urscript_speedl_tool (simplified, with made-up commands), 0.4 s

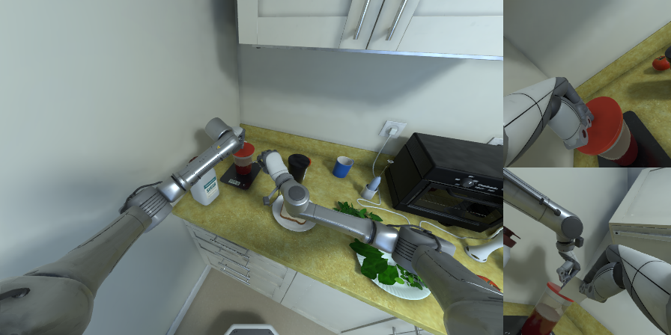R 33 432 537, -35 50 79, -20 -87 46, 0, tips 17 44 134, 18 54 135, 7 48 68, -11 46 60. L -51 478 698, 10 96 25, -35 26 -90, 0, tips 22 -48 87, 19 -51 134, 6 -47 81, -11 -43 72. Base. Head 0 41. Camera 656, 0 66 75, 100 0 0

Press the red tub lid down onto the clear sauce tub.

right: speedl(in_tool([0.001, 0.000, -0.001, 0.00, 0.00, 0.00]), a=5)
right: rq_move(255)
right: set_thumb([-0.002, -0.001, -0.001])
right: set_index([0.000, 0.000, 0.000])
right: set_middle([0.000, 0.000, 0.000])
right: set_ring([0.000, 0.000, 0.000])
left: speedl(in_tool([0.003, 0.009, 0.028, 0.00, 0.00, 0.00]), a=5)
left: rq_move(255)
left: set_thumb([0.000, 0.000, 0.000])
left: set_index([0.000, 0.000, 0.000])
left: set_middle([0.000, 0.000, 0.000])
left: set_ring([0.000, 0.000, 0.000])
set_base([0.000, 0.000, 0.000])
set_head([0.00, 0.00])
